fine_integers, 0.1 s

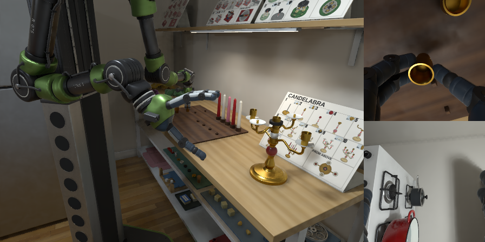R 436 -284 343, 97 -18 -14, 14 -2 99, 126, tips 0 -75 146, 12 74 147, -12 74 147. L 164 718 69, 0 1 -100, -18 98 1, 18, tips 0 16 144, 12 -18 146, -12 -18 146. Base. Camera 504 -754 535, -23 90 -36, 97 25 0
43615,-28421,34292,13960,11666,10102,12610,0,-7493,14555,1152,7373,14670,-1151,7373,14670,16367,71801,6894,2827,-31271,-85,1751,0,1639,14384,1152,-1807,14618,-1152,-1837,14615,0,0,0

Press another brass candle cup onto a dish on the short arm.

43610,-28425,34290,13974,11654,10114,12610,0,-7483,14560,1152,7360,14675,-1151,7360,14675,17009,71009,7195,2553,-31289,-68,250,0,-370,13479,1152,181,13821,-1152,152,13815,-2,-4,-1
